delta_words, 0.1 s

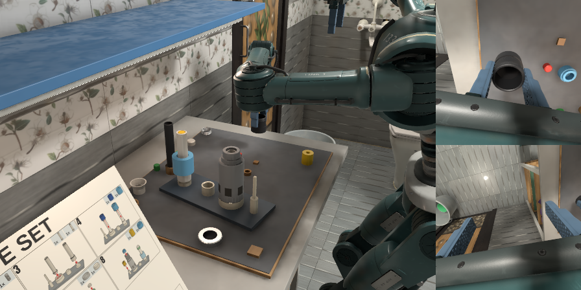R 372 236 1283, 0 100 0, -45 0 -89, 110. L 119 477 1094, 0 100 0, -57 0 -82, 43. Base. Camera 1427, -1 46 89, 100 1 0

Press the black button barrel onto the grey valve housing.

R right 0 L left 9 up 32 near 28 tipaway 0 close 10 B500500500
